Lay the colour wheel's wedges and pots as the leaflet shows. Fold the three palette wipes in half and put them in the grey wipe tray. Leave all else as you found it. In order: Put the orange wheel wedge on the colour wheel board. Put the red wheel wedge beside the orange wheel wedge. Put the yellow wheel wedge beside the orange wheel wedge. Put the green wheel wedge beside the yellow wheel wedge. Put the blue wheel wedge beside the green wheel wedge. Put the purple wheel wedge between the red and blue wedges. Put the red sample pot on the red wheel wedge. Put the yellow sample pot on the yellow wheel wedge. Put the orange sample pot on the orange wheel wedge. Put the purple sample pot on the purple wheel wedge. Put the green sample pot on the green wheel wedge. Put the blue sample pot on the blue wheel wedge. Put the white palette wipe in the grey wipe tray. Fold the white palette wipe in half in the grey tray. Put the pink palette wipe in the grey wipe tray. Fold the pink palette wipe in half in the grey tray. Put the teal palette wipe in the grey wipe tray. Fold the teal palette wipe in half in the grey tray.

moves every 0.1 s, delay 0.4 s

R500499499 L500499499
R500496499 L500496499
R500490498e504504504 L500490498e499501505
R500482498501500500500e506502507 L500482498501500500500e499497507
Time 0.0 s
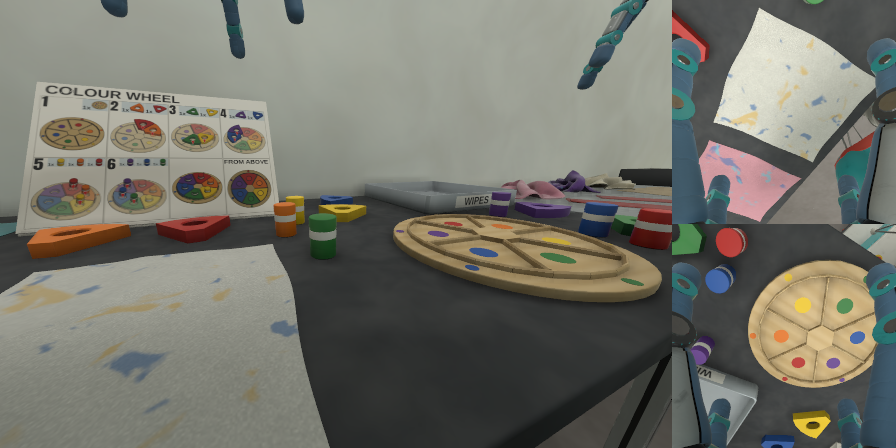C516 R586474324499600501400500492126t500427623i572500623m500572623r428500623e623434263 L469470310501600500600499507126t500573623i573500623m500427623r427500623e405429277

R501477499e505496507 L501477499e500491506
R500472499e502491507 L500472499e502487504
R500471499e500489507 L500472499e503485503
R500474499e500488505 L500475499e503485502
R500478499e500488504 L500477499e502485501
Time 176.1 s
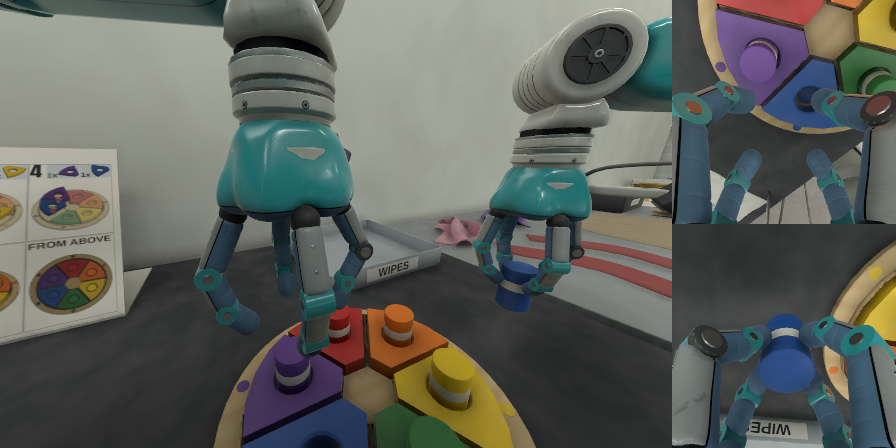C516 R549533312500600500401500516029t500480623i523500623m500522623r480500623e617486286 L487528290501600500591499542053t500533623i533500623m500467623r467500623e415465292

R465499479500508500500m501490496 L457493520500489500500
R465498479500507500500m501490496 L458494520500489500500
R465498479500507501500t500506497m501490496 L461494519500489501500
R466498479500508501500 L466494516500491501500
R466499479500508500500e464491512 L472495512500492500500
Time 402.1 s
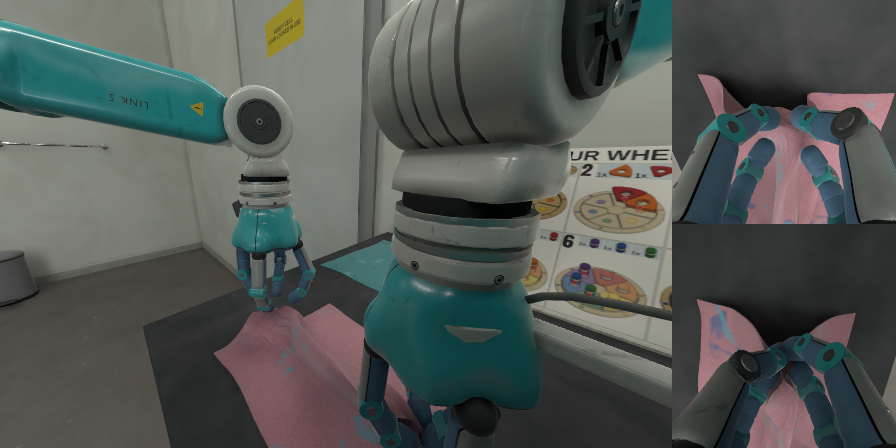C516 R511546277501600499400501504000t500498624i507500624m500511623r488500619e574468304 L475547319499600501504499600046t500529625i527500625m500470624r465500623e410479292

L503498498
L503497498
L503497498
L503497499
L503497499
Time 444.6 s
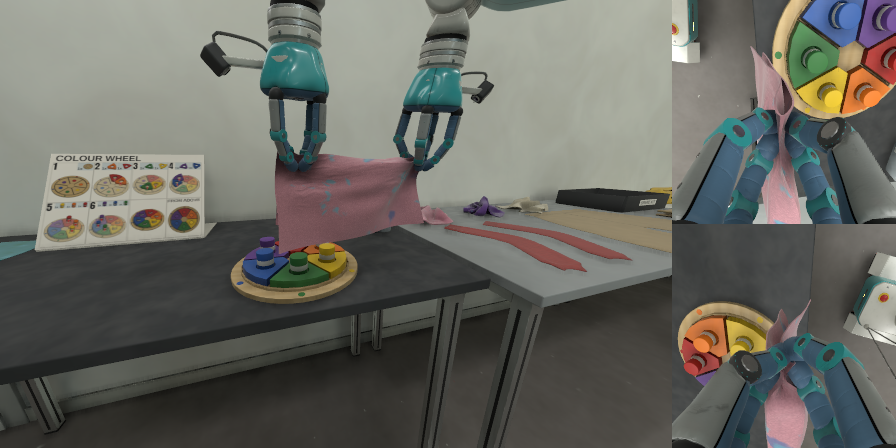C516 R530502347495598517453513412000t500499623i507500624m500511623r488500619e592456296 L482502333495599516413488547005t500508624i509500625m500490625r492500626e422453289

L501499500
hold
hold
R500498499
hold
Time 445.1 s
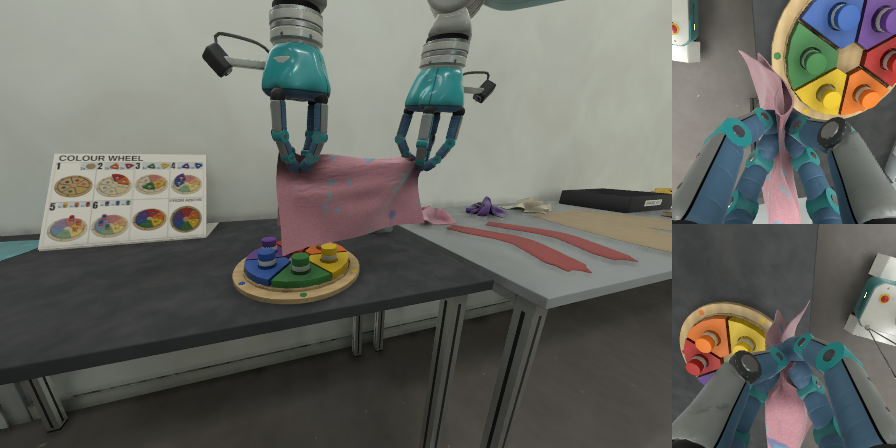C516 R531502347496598517452513413000t500499623i507500624m500511623r488500619e593456296 L483502333495599516413488547005t500508624i509500625m500490625r492500626e422453290

hold
hold
hold
hold
hold
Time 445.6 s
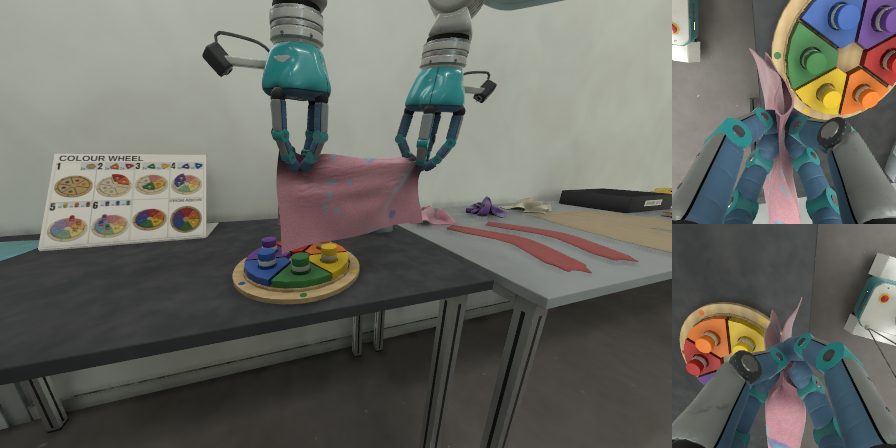C516 R531502347496598517452513413000t500499623i507500624m500511623r488500619e593456297 L483502333495599516413488547005t500508624i509500625m500490625r492500626e422453290

hold
hold
hold
hold
hold
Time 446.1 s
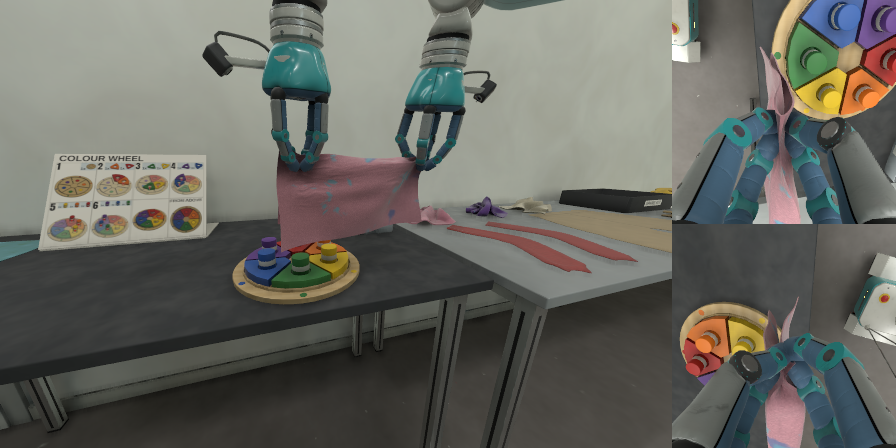C516 R531501347496598517452513413000t500499623i507500624m500511623r488500619e593456297 L483502333495599516413488547005t500508624i509500625m500490625r492500626e422453290

hold
hold
hold
hold
hold
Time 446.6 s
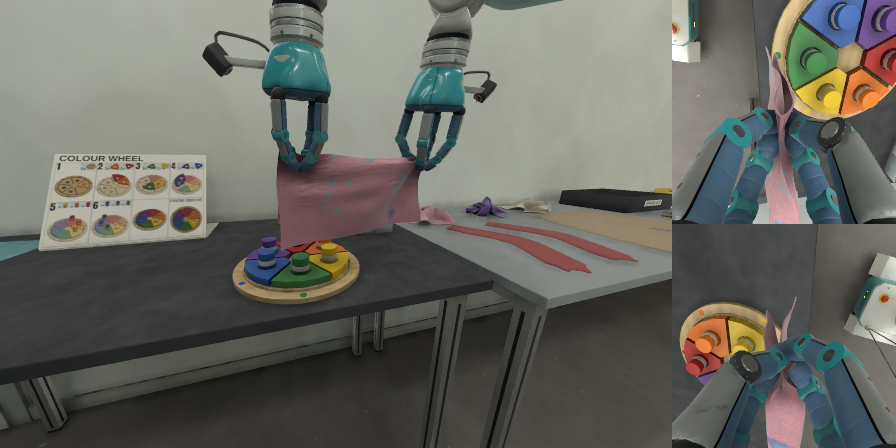C516 R531502347496598517452513413000t500499623i507500624m500511623r488500619e593456297 L483502333495599516413488547005t500508624i509500625m500490625r492500626e422453290

hold
hold
hold
hold
hold
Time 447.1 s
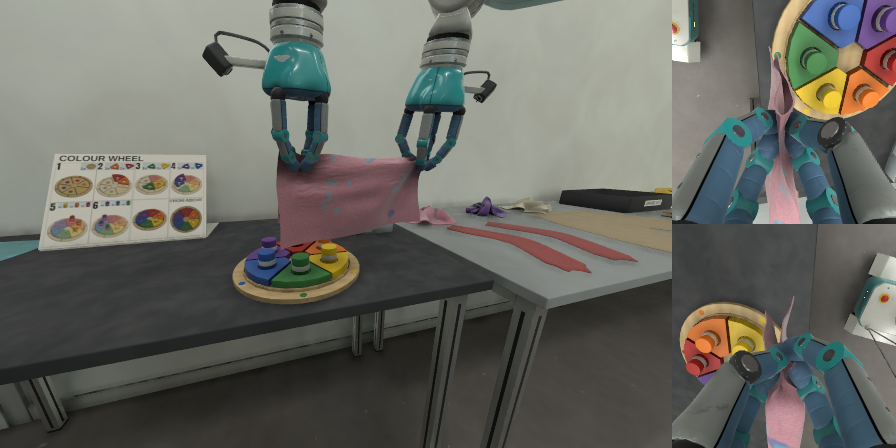C516 R531502347496598517452513413000t500499623i507500624m500511623r488500619e593456297 L483502333495599516413488547005t500508624i509500625m500490625r492500626e422453290

hold
hold
hold
hold
hold
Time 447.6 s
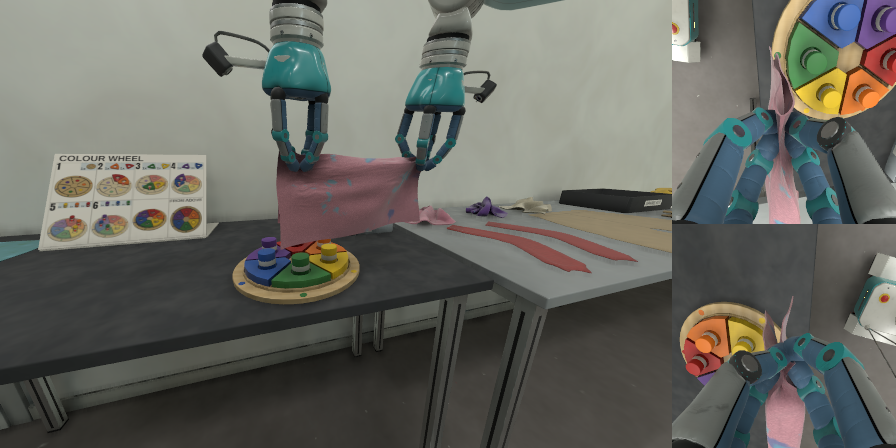C516 R531502347496598517452513413000t500499623i507500624m500511623r488500619e593456297 L483502333495599516413488547005t500508624i509500625m500490625r492500626e422453290

hold
hold
hold
hold
hold
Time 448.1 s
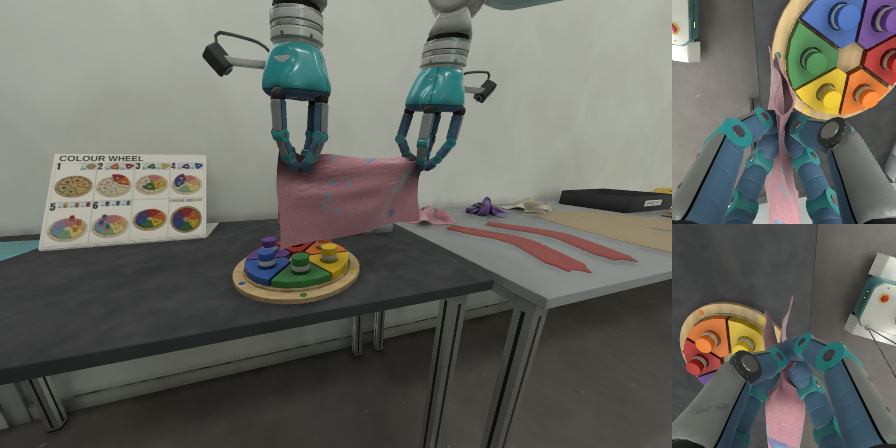C516 R531502347496598517452513413000t500499623i507500624m500511623r488500619e593456297 L483502333495599516413488547005t500508624i509500625m500490625r492500626e422453290

hold
hold
B504500498
B515500494
B529499489
